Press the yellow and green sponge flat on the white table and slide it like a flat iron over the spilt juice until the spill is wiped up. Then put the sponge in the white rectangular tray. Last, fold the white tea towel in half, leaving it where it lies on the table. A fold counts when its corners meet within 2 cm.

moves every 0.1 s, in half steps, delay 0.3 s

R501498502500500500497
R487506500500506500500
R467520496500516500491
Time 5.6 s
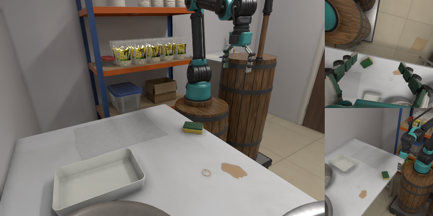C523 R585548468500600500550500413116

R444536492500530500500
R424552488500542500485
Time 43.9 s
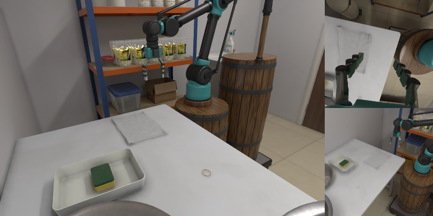C523 R487566514500600500588500548090

done
